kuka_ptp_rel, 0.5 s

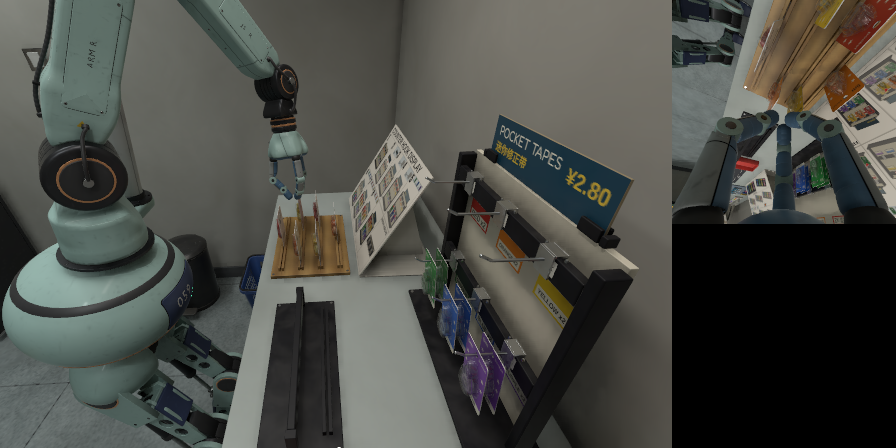R joints -35 12 124 -25 44 54, 330 167 175, 9 -21 -97, 100 0 9, 7, tips 0 -15 147, 9 5 147, -8 5 147. Torso joints 287. Base. Camera 400 -563 530, 3 85 -53, 100 -5 -2

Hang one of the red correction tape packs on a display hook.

PTP_REL {A1 -11.45, A2 3.92, A3 0.87, A4 -1.04, A5 -1.51, A6 13.56}
GRIP(7.9)
